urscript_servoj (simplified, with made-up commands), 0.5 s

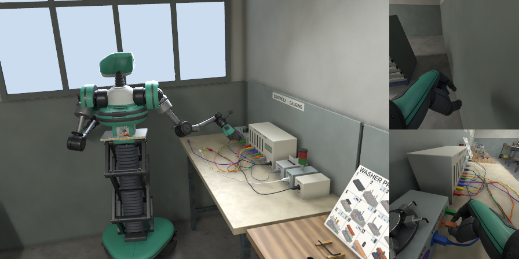R joints -6 30 50 78 -24 -91 131, 125 -782 57, 7 -57 -82, -99 -13 0, 1, tips 15 35 124, 16 58 125, 7 45 63, -10 42 56, -22 41 51. L joints -36 13 0 144 -37 -91 122, 281 365 100, 57 15 -81, 27 -96 2, 13, tips 15 -27 125, 15 -66 125, 6 -43 74, -10 -40 66, -22 -39 60. Torso joints 362. Base. Camera -2094 -369 850, 95 -4 -30, -6 -100 -5
right: servoj([-0.0977, 0.5313, 0.8725, 1.3616, -0.4246, -1.5954, 2.2936])
right: rq_move(252)
right: set_thumb([0.015, 0.035, 0.124])
right: set_index([0.016, 0.058, 0.125])
right: set_middle([0.007, 0.045, 0.063])
right: set_ring([-0.010, 0.042, 0.056])
right: set_little([-0.022, 0.041, 0.051])
left: servoj([-0.6322, 0.2239, 0.0039, 2.5107, -0.6464, -1.5838, 2.1286])
left: rq_move(221)
left: set_thumb([0.015, -0.027, 0.125])
left: set_index([0.015, -0.066, 0.125])
left: set_middle([0.006, -0.043, 0.074])
left: set_ring([-0.010, -0.040, 0.066])
left: set_little([-0.022, -0.039, 0.060])
set_torso([0.362])
set_base([0.000, 0.000, 0.0000])

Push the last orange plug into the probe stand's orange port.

right: servoj([-0.0045, 0.5775, 0.8854, 1.2460, -0.4234, -1.5972, 2.3553])
right: rq_move(253)
right: set_thumb([0.022, 0.078, 0.099])
right: set_index([0.026, 0.015, 0.093])
right: set_middle([0.007, 0.045, 0.062])
right: set_ring([-0.010, 0.043, 0.056])
right: set_little([-0.021, 0.041, 0.051])
left: servoj([-0.6292, 0.2233, -0.0040, 2.5115, -0.6545, -1.5891, 2.1286])
left: set_thumb([0.015, -0.027, 0.124])
left: set_ring([-0.010, -0.040, 0.065])
left: set_little([-0.021, -0.039, 0.059])
